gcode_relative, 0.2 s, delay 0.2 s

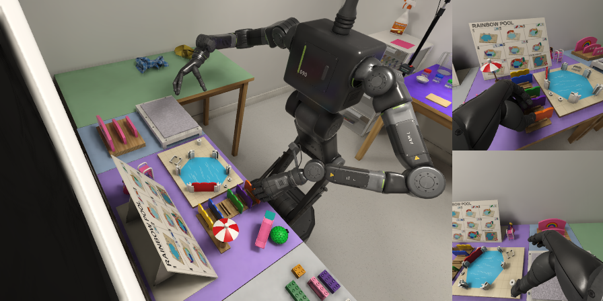R 408 -330 264, 16 62 -76, 97 -25 0, 96, tips 15 -12 123, 21 106 124, 4 106 125, -13 107 122, -28 104 102. L 380 137 92, 8 -55 -83, -100 0 -9, 17, tips 15 -31 124, 21 -62 125, 4 -63 125, -12 -63 121, -27 -66 109. Base. Camera 884 550 884, -45 -56 -70, -82 56 8

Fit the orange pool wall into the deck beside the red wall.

T2 G91 G1 X0.1 Y-8.6 Z-10.0 A-0.2 B0.1 C0.2 S17.3
